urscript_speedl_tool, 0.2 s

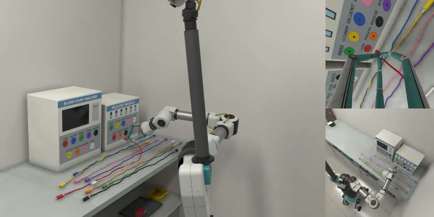R -165 676 2014, -68 57 46, 46 82 -34, 4, tips 0 -7 198, 8 4 199, -8 4 199. Base. Camera 1660, 1 23 97, 100 -6 0

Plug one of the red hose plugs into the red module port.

speedl(in_tool([-0.048, -0.040, 0.064, 0.00, -0.03, -0.02]), a=5)
rq_move(255)
set_thumb([0.000, 0.000, 0.000])
set_index([0.000, 0.000, 0.000])
set_middle([0.000, 0.000, 0.000])
set_base([0.000, 0.000, 0.00])
